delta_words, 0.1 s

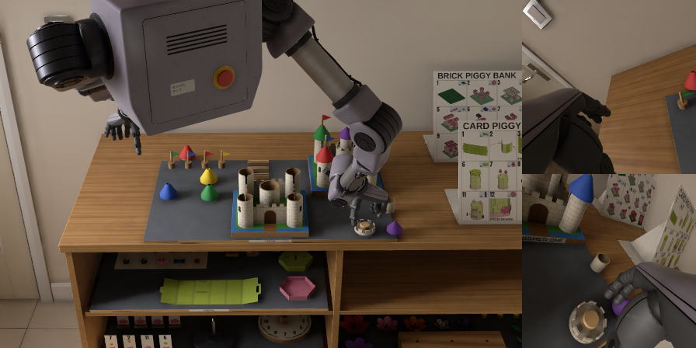R 285 1182 1714, -1 100 0, 81 1 58, 71, tips 15 4 124, 24 89 125, 5 90 125, -11 40 66, -27 38 59. L -400 1067 1946, 0 100 0, 51 0 -86, 96, tips 15 12 123, 26 -105 124, 5 -106 125, -16 -106 122, -40 -102 103. Base. Camera 1251, 0 52 86, 100 1 0

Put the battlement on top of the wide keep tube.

R down 1 away 1 cw 1t500500500i500500500m500500500r500500500l500500500 L right 0
